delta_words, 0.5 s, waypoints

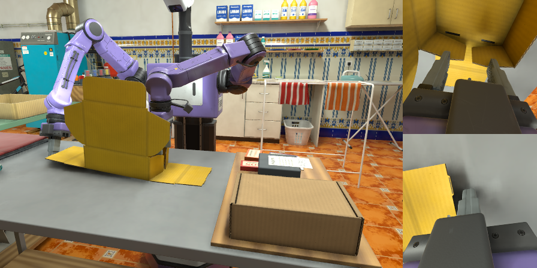R -549 345 931, -3 92 -38, -96 7 25, 0. L -128 278 833, 0 100 0, 23 0 97, 66. Base. Camera 1166, 0 27 96, 100 0 0

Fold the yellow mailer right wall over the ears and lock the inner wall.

R right 18 up 8 near 7 tipnear 1 tipright 5 open 1 L left 1 down 9 away 3 tipaway 0 open 1 B500500500
